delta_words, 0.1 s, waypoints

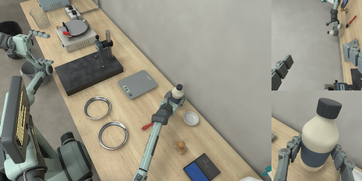R 236 823 582, 50 35 80, 85 0 -53, 64. L -391 554 648, 98 7 -19, -13 94 -31, 116. Camera 1823, 0 80 60, 100 0 0

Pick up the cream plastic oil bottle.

R left 14 up 1 near 7 tipaway 0 close 14 L left 1 down 1 tipaway 10 cw 1 tipright 2 close 40
